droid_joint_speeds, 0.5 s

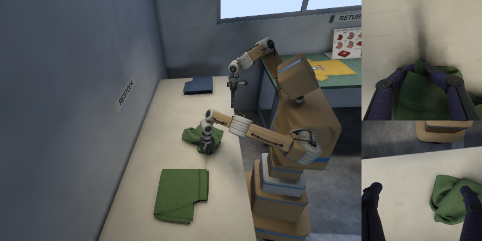R joints 153 16 -122 99 -70 54 77, 366 -184 1032, 0 0 -100, 0 100 0, 126, tips 0 -74 146, 0 74 147. L joints 113 -4 -128 60 -64 36 -24, 496 122 820, 0 0 -100, 100 0 0, 1, tips 0 4 146, 0 -13 147. Torso joints 376. Base. Camera 351 953 1790, 26 -73 -63, -96 -24 -11

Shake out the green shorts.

[0.00, 0.00, 0.00, 0.00, 0.00, 0.00, 0.00, 0.00, 0.000, 0.000, 0.000, 0.000, 0.000, 0.000, 0.16, -0.05, -0.03, -0.08, -0.08, 0.22, -0.11, 1.00, 0.000, 0.000, 0.000, 0.000, 0.000, 0.000, 0.000, 0.000, 0.000, 0.000]
